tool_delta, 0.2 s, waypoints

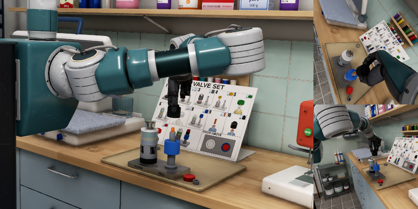R 65 241 1348, 0 100 1, -3 -1 100, 35, tips 16 21 124, 23 71 125, 6 72 125, -10 42 56, -22 41 51. Base. Camera 469, 1 17 99, 100 -4 0

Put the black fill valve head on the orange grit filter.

R500500501500500500485t501515497i499494499m500491498r500500500l501499500 B500500500
